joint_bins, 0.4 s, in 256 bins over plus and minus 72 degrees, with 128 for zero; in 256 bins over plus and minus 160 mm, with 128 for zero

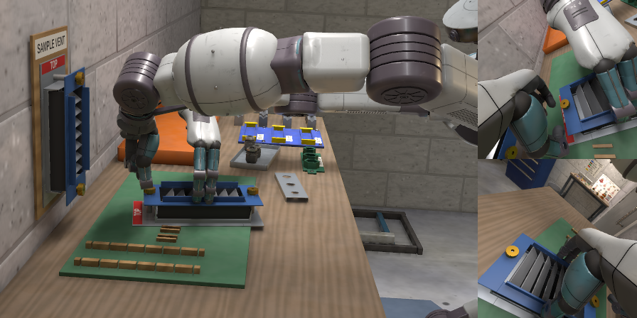R joints 122 11 -73 74 102 -73 -39, 782 205 70, 3 2 -100, -16 99 1, 97, tips 21 0 153, 30 117 154, 6 118 154. L joints -26 142 48 67 -26 59 114, 898 263 85, 0 0 -100, -32 95 0, 25, tips 24 -26 134, 25 -89 136, 9 -54 92. Torso joints 269. Base. Camera 688 1595 512, 1 -96 -26, -100 -3 5

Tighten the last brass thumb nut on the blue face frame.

128 128 128 128 128 128 128 176 128 128 128 128 128 128 128 128 128 131 128 126 134 128 119 136 42 128 129 128 129 131 127 128 128 128 128 128 128 128
